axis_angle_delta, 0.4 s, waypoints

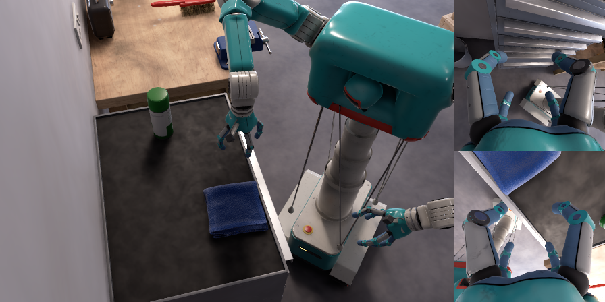R 507 -242 1103, 1 0 -100, -58 -82 0, 90, tips 0 -51 123, 52 0 123, 0 52 123, -51 0 123. L 507 162 970, 24 -70 -67, -10 -70 70, 91, tips 0 52 123, 52 0 123, 0 -52 123, -52 0 123. Camera 1237 147 2109, -53 -31 -79, -51 86 0

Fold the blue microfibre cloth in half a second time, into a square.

done
